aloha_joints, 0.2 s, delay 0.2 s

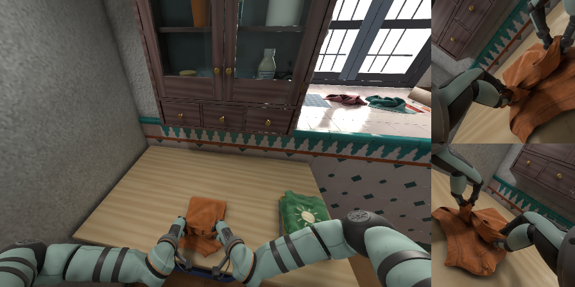R joints 67 22 -110 102 1 -73 148, 384 74 832, 26 40 -88, 84 35 41, 1, tips 13 30 105, 18 43 106, 2 43 106. L joints 27 54 -76 122 -3 -90 126, 382 196 831, 41 3 -91, -91 -4 -41, 0, tips 13 -29 105, 18 -43 106, 5 -42 105. Torso joints 313. Base. Head 10 33. Camera 112 17 1457, 79 14 -59, 17 -98 -1
[0.464, 0.938, -1.329, 2.126, -0.048, -1.566, 2.197, 0.00, 0.013, -0.029, 0.105, 0.018, -0.043, 0.106, 0.005, -0.042, 0.105, 1.172, 0.390, -1.914, 1.780, 0.009, -1.274, 2.588, 0.01, 0.013, 0.030, 0.105, 0.018, 0.043, 0.106, 0.002, 0.043, 0.106, 0.313, 0.000, 0.000, 0.000, 0.174, 0.576]

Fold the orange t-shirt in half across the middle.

[0.512, 0.989, -1.314, 2.166, 0.123, -1.493, 2.115, 0.28, 0.012, -0.018, 0.104, 0.019, -0.059, 0.106, 0.004, -0.058, 0.105, 1.227, 0.388, -1.898, 1.807, 0.201, -1.245, 2.533, 0.30, 0.012, 0.018, 0.105, 0.018, 0.060, 0.106, 0.004, 0.061, 0.106, 0.313, 0.000, 0.000, 0.000, 0.174, 0.577]
